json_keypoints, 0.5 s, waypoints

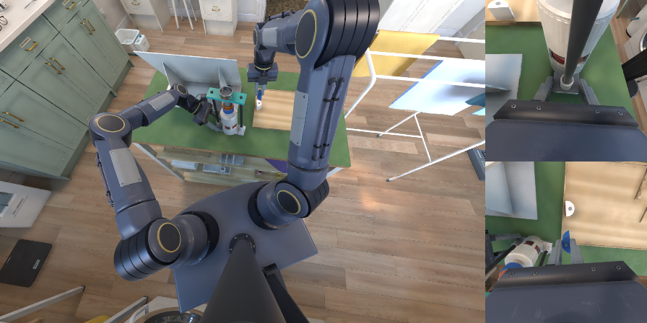R 519 -276 164, 1 0 -100, -28 -96 0, 15. L 524 -71 18, -39 -59 -70, -83 55 0, 51. Base. Camera 28 -20 698, 36 -13 -92, -34 -94 0
{"right": {"points": [518.2, -276.0, 283.5, 524.1, -259.1, 163.6, 514.2, -292.8, 163.5]}, "left": {"points": [571.5, -0.7, 102.5, 494.5, -51.8, 18.1, 553.7, -91.1, 17.8]}, "base": [0.0, 0.0, 0.000]}

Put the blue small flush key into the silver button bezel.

{"right": {"points": [504.8, -152.9, 429.8, 509.6, -143.9, 309.8, 499.6, -161.6, 309.8]}, "left": {"points": [571.3, -1.2, 101.2, 498.6, -54.8, 16.4, 549.8, -88.6, 16.2]}, "base": [0.0, 0.1, 0.000]}
